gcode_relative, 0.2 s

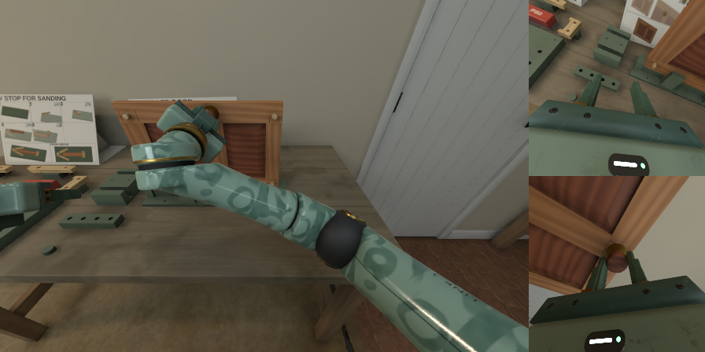R 628 134 295, 100 0 0, 0 69 72, 34. L 490 442 173, 78 17 -61, 21 -98 0, 52. Base. Head 0 36. Camera 212 1 428, 81 0 -59, 0 -100 0

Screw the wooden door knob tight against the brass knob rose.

T1 G91 G1 X0.1 Y0.1 Z-0.7 A15.9 B0.0 C-0.5 S23.6
